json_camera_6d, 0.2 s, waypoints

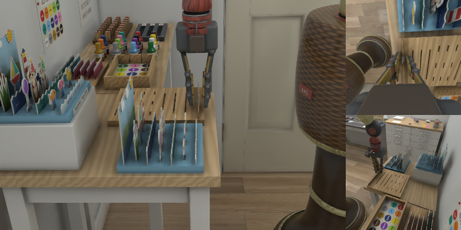R 61 -43 1042, 5 90 43, -100 2 7, 19. Camera 1261, -4 -90 -43
{"arm": {"position": [0.061, -0.043, 1.042], "rotation": [-0.054, 0.434, -0.899, -0.998, 0.017, 0.068], "gripper": 0.019}}

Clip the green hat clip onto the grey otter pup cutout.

{"arm": {"position": [0.061, -0.044, 1.041], "rotation": [-0.054, 0.433, -0.900, -0.998, 0.016, 0.068], "gripper": 0.000}}
